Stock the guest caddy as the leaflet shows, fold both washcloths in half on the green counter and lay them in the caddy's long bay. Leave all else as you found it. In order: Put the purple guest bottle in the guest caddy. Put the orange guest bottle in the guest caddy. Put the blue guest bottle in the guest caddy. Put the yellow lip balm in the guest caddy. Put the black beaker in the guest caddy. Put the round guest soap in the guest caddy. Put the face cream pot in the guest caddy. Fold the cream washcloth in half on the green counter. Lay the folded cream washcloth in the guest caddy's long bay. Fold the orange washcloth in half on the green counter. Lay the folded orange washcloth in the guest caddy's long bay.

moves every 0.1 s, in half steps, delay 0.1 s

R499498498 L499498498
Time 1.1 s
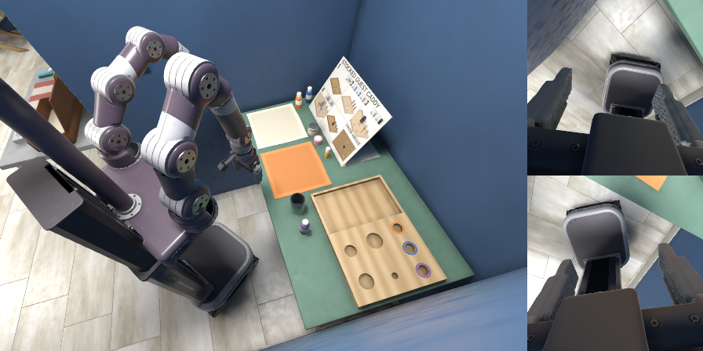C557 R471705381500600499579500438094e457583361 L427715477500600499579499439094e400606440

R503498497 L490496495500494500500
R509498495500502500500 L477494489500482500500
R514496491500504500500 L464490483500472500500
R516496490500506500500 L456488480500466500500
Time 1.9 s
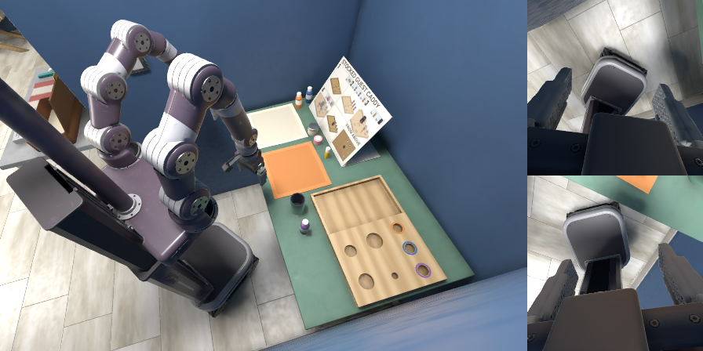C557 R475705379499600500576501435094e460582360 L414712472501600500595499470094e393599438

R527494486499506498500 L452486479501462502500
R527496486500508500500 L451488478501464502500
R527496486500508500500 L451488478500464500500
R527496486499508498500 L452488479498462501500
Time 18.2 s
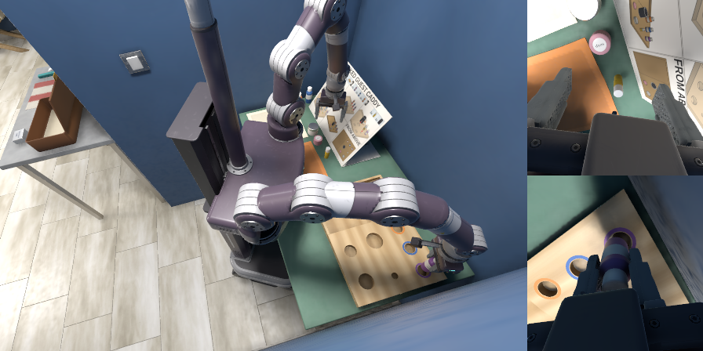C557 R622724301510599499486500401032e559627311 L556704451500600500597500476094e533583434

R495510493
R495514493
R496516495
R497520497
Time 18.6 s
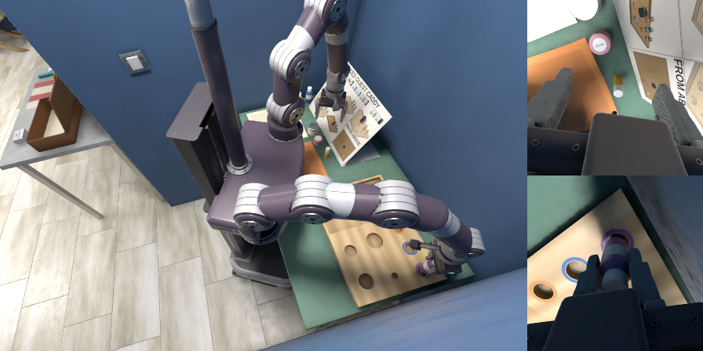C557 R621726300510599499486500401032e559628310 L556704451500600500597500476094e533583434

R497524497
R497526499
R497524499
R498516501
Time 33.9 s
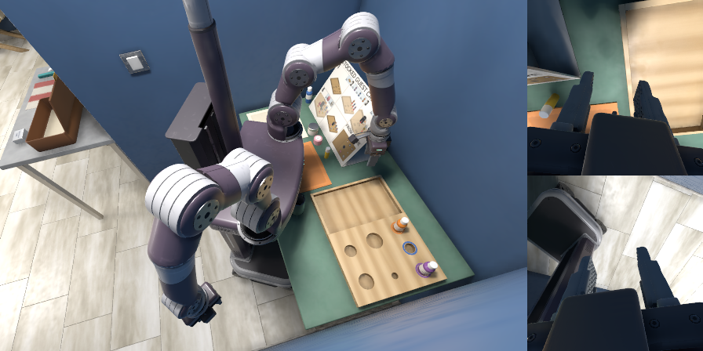C557 R448705269501600501429501430048e465586294 L588708401506600499499499400048e551591406

L470494592502460499500
L469496590502462499500
L471494588502462499500
L471494588504462499503
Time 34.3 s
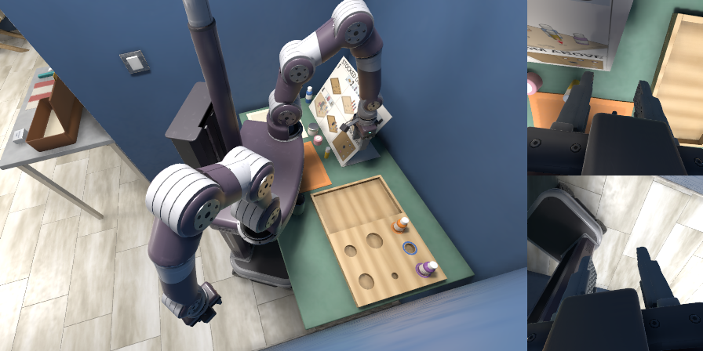C557 R448705269501600501429501430048e466586294 L581707419508600501526499403048e548587417

L471496588504460499500
L472498585502462499500
L472498587502462499500
L471498588502462499500
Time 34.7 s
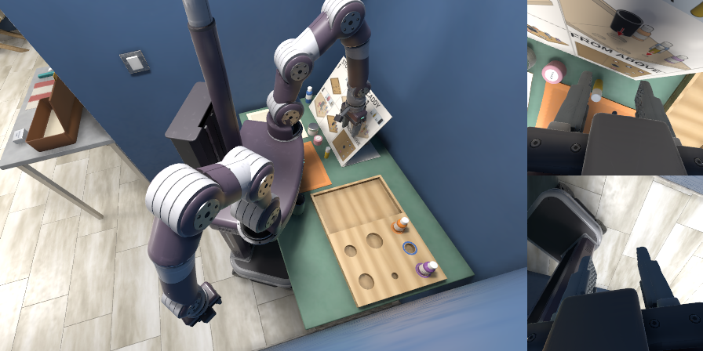C557 R448705269501600500429501430048e466586294 L576706435508600504548499412051e544586426

L469498590503462501500
L469498595503462501503
L466500600503462501500
L464500605503462501500
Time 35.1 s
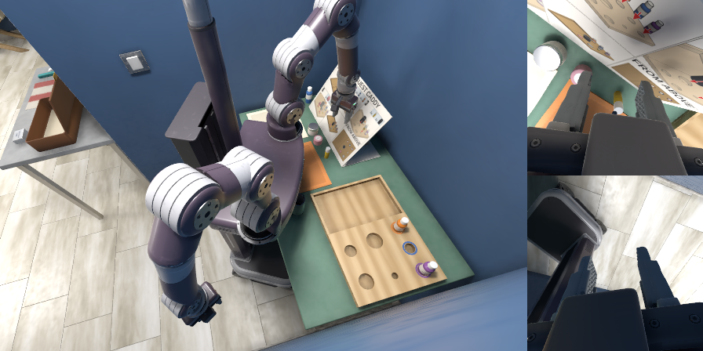C557 R448705269501600500429501430048e466586294 L568706455507600506572499431054e540586435

L463502607503464501500
L463504607503464501500
L463506607503466501500
L462506610503468501500
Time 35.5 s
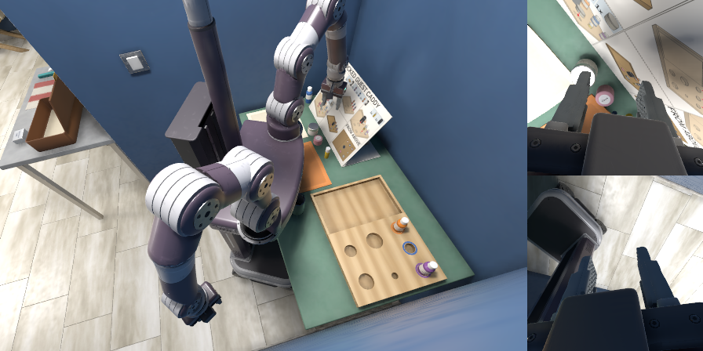C557 R448705269501600500429501430048e466586294 L561707477505600508588499452054e536589447

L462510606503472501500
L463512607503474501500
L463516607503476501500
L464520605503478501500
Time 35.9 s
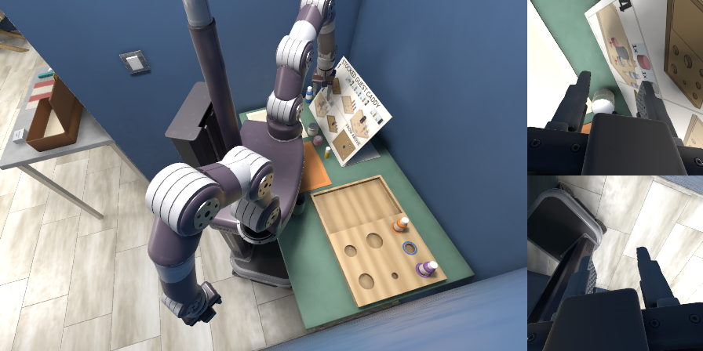C557 R448705269501600500429501430048e466586294 L553709499503600509596500471054e532595459

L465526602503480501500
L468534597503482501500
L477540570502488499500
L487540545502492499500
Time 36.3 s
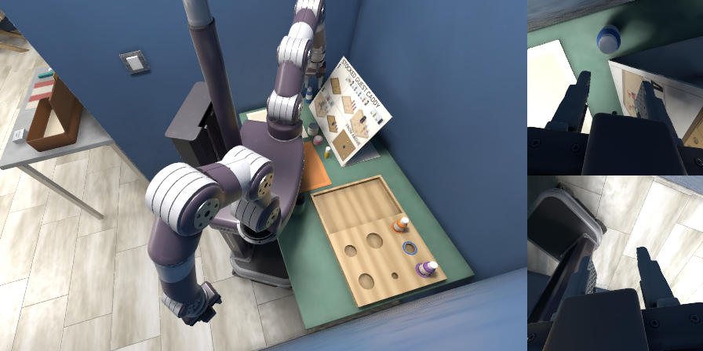C557 R448705269501600500429501430048e466586294 L545714520501600509599500485054e529605472

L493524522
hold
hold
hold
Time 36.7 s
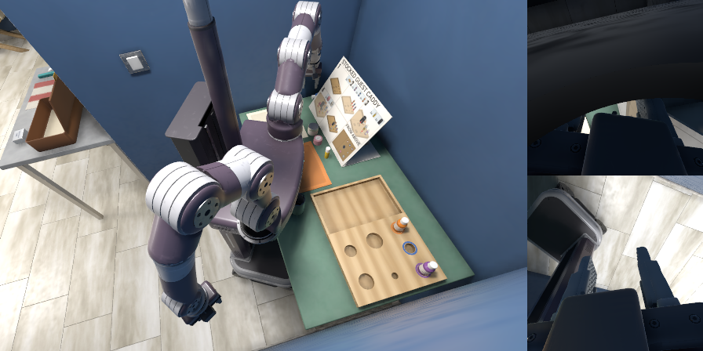C557 R448705269501600500429501430048e466586294 L543720527501600510599500489054e528611477

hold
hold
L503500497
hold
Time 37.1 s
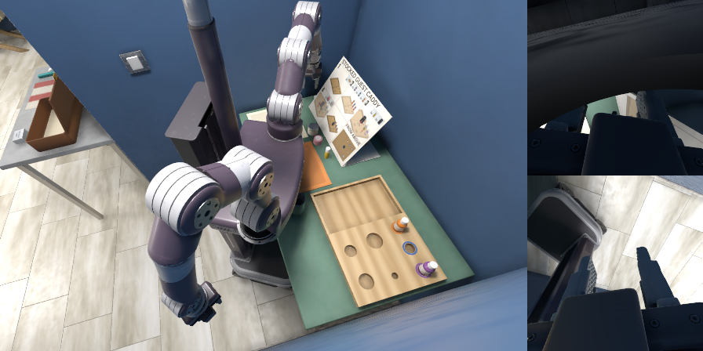C557 R448705269501600500429501430048e466586294 L543720527501599510599500489054e528611477

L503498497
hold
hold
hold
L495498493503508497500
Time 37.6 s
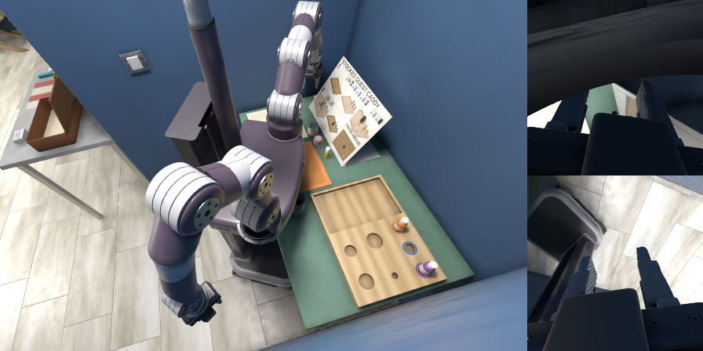C557 R448705269501600500429501430048e466586294 L544720526501599510599500489054e528611476

L491498488505518492500
L487498483504522488500
L484500480504524488500
L484502480505526490500
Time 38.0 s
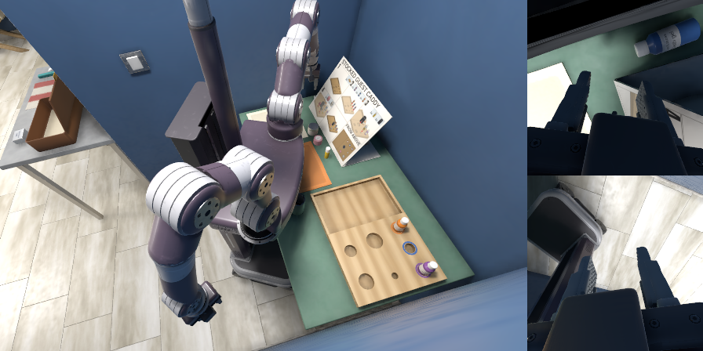C557 R448705269501600500429501430048e466586294 L542720524508599512598495479054e525609476

L487502483505526492500
L489502483504524492500
L490504484504524492500
L491504486504524494500
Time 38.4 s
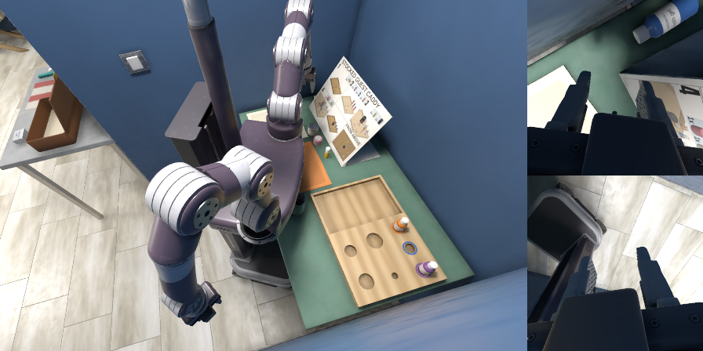C557 R448705269501600500429501430048e466586294 L539720521517598513592489461054e520608474

L491504488504524494500
L494506489502526493500
L497506492502524493500
L500506496504524492500
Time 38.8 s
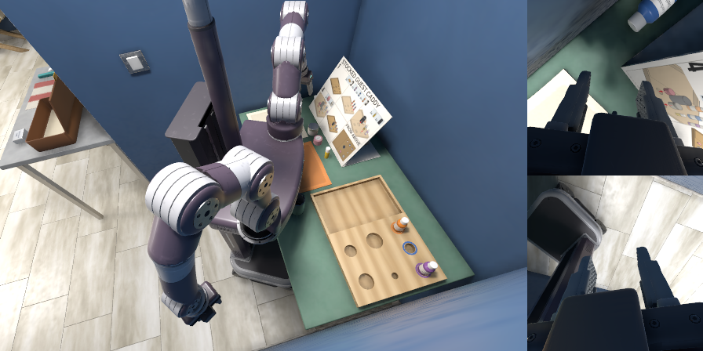C557 R448705269501600500429501430048e466586294 L537722519525596512582486445054e517609473

L501508497505524490500
L504510499506524487500
L507510502506524487494
L510508505507524485500
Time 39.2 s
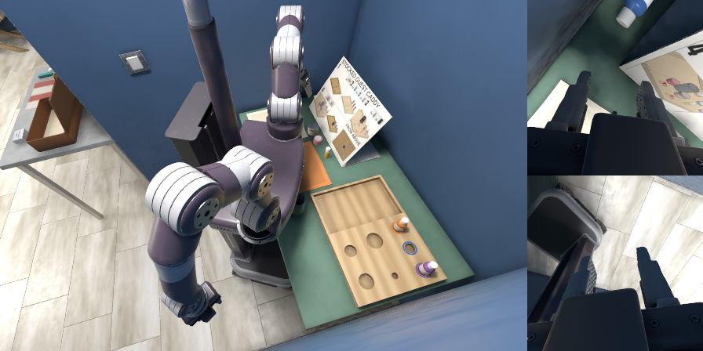C557 R448705269501600500429501430048e466586294 L537724519534594511570483431054e513613474

L512510508509522484500
L512510510513520483500
L517510511514520480500
L516508513516518479500e484532508
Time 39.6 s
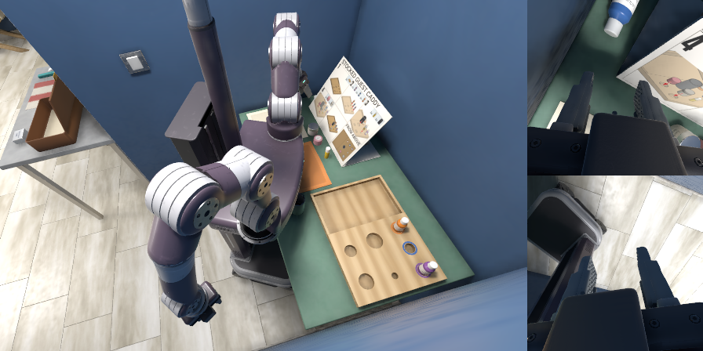C557 R448705269501600500429501430048e466586294 L539726521546588511556480419048e510619475

L516508513516516481500e487528511
Re497500497 L515510512519514482500
L516508513520512484500
L515506512520510486500
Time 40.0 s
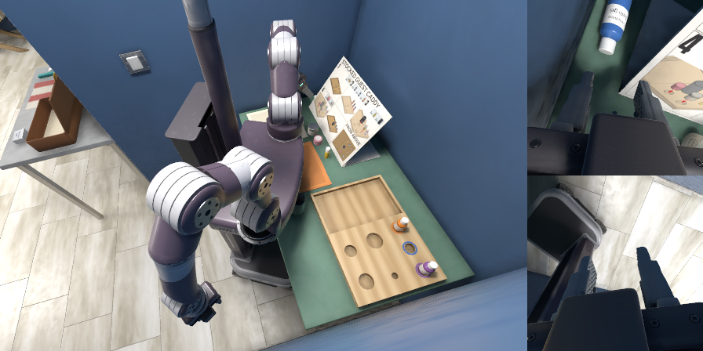C557 R448705269501600500429501430048e466586294 L543728524559579514543484411048e507625476

L515506512520508486500
L513506512520506486500
L510504511519506487500
L509502507516504490500
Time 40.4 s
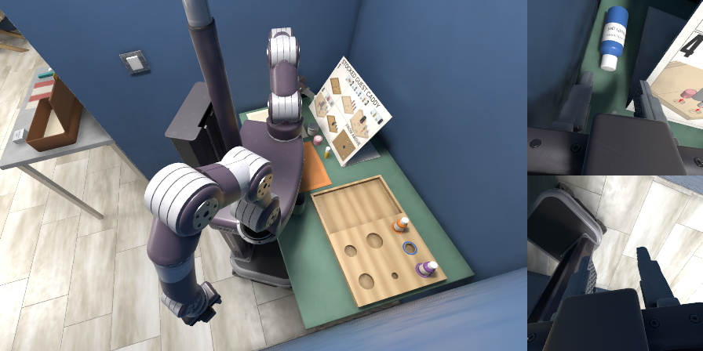C557 R448705269501600500429501430048e465586294 L545729527568570522536494407048e506632476

L508502504512502491500
L505500502
hold
hold
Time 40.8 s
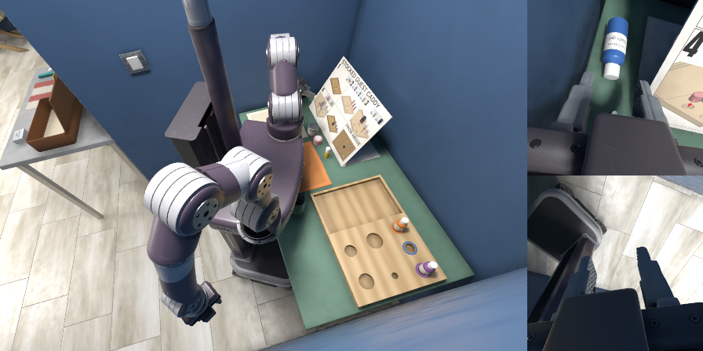C557 R448705269501600500429501430048e465586294 L546730528572564526534500406048e505636476

hold
L517510506
L533520514
L542528516
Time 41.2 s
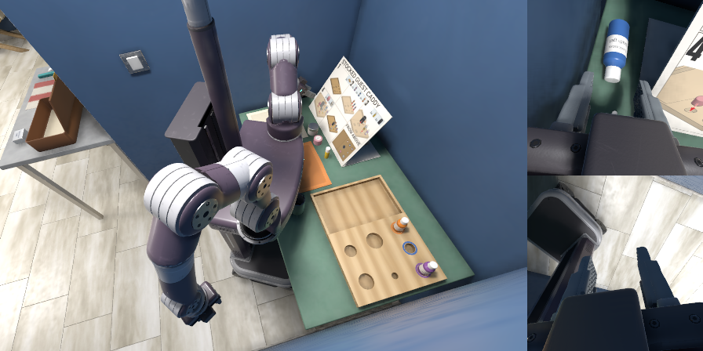C557 R448705269501600500429501430048e465586294 L549731530573564526534500406048e506636476

L542528516
L542530515
L538530511
L531524510
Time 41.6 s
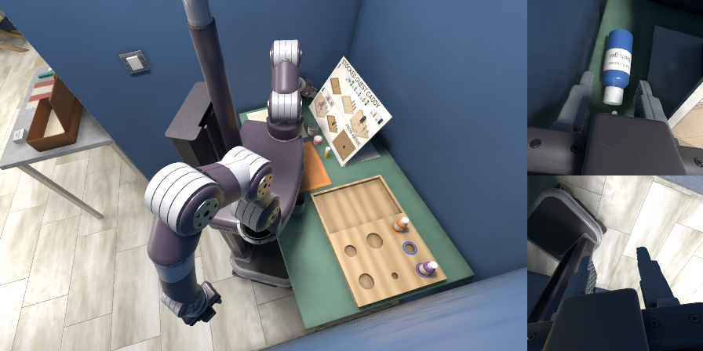C557 R448705269501600500429501430048e465586294 L557738533573564526534500406048e511644479

L524518506502500499496
L512510504
L506504500
L502500499501500502500
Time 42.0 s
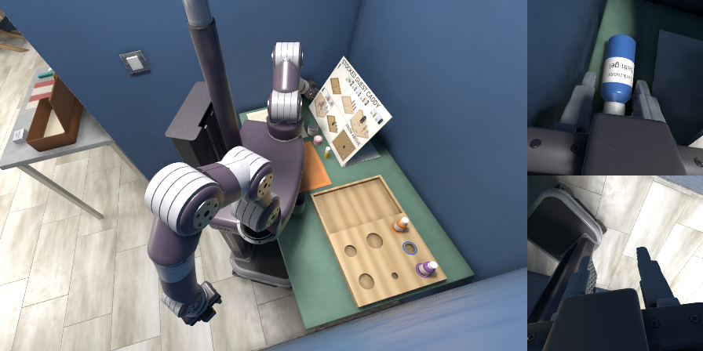C557 R448705269501600500429501430048e465586294 L561741535573563526533500406044e514649480

hold
L501498497
L501498497500500500483
hold
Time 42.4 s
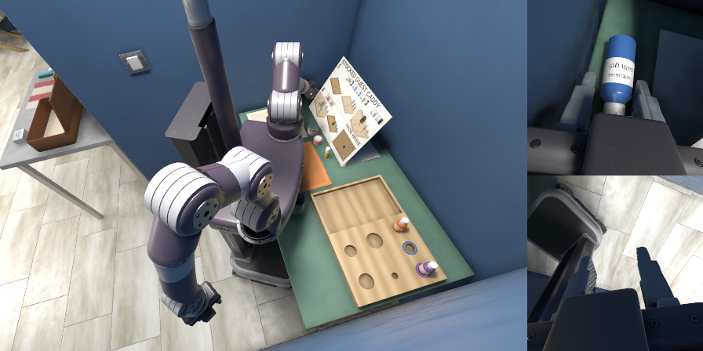C557 R448705269501600500429501430048e465586294 L561742535573564526533500406033e514649480

hold
hold
L502498499500500500494
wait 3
L481478490
L460458483
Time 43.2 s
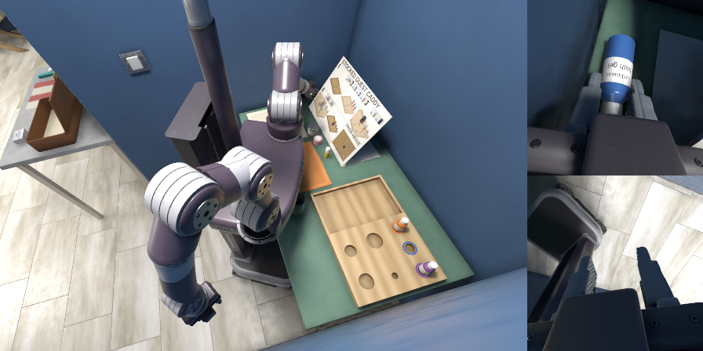C557 R448705269501600500429501430048e465586294 L561742535573564526533500406032e514649480

L446442480
L438436476
L435432475
L437436474
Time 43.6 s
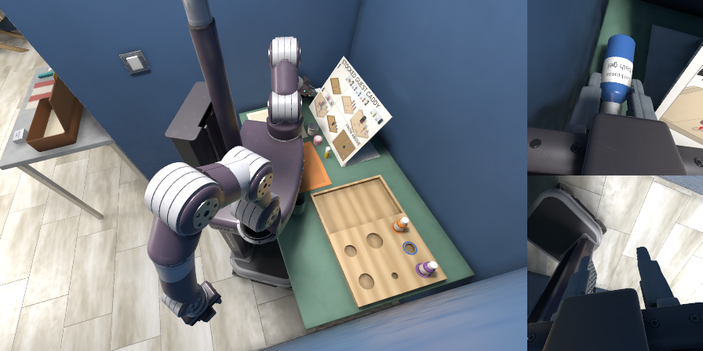C557 R448705269501600500429501430048e465586294 L551731531572564527534501406032e508637477

L440434469498502501500
L446434458496504506500
L464440437492508514500
L485448414491510522500
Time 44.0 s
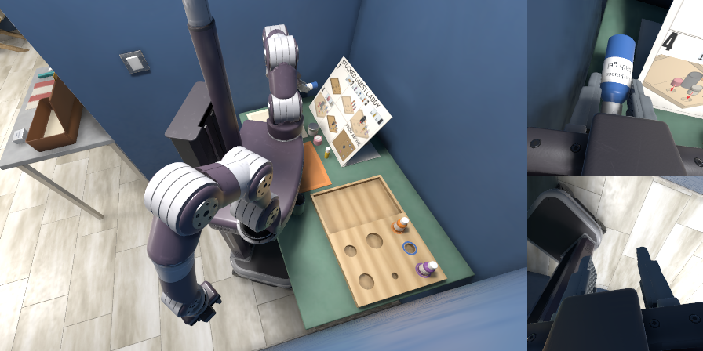C557 R448705269501600500429501430048e465586294 L538718524571565525533500406032e500624470

L508462399491516527500
L524476397490522529500
L528486402489528528500
L529490410490532525500
